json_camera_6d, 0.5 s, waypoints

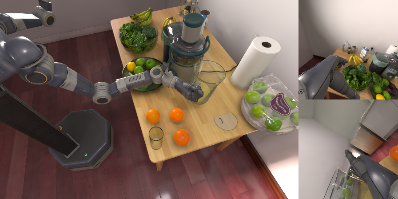R 253 -54 719, 99 -15 -8, 10 89 -44, 0, tips 64 96 80, 22 45 69, 5 49 65, -12 47 61, -29 52 78. L -305 -624 908, 55 76 36, -68 65 -34, 96, tips 15 12 123, 21 -106 124, 4 -106 125, -13 -107 122, -28 -104 102. Camera 824, -4 -53 -85
{"right": {"position": [0.253, -0.054, 0.719], "rotation": [-0.141, -0.428, -0.893, 0.098, 0.891, -0.443], "gripper": 0.000, "thumb": [0.064, 0.096, 0.080], "index": [0.022, 0.045, 0.069], "middle": [0.005, 0.049, 0.065], "ring": [-0.012, 0.047, 0.061], "little": [-0.029, 0.052, 0.078]}, "left": {"position": [-0.305, -0.624, 0.908], "rotation": [0.488, 0.060, -0.871, -0.679, 0.653, -0.336], "gripper": 0.096, "thumb": [0.015, 0.012, 0.123], "index": [0.021, -0.106, 0.124], "middle": [0.004, -0.106, 0.125], "ring": [-0.013, -0.107, 0.122], "little": [-0.028, -0.104, 0.102]}}

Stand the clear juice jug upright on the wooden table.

{"right": {"position": [0.181, -0.057, 0.626], "rotation": [0.029, -0.493, -0.869, 0.022, 0.870, -0.493], "gripper": 0.000, "thumb": [0.064, 0.096, 0.080], "index": [0.023, 0.046, 0.063], "middle": [0.005, 0.050, 0.062], "ring": [-0.012, 0.048, 0.059], "little": [-0.029, 0.051, 0.077]}, "left": {"position": [-0.305, -0.624, 0.908], "rotation": [0.488, 0.060, -0.871, -0.680, 0.652, -0.335], "gripper": 0.096, "thumb": [0.015, 0.012, 0.123], "index": [0.021, -0.106, 0.124], "middle": [0.004, -0.106, 0.125], "ring": [-0.013, -0.107, 0.122], "little": [-0.028, -0.104, 0.102]}}
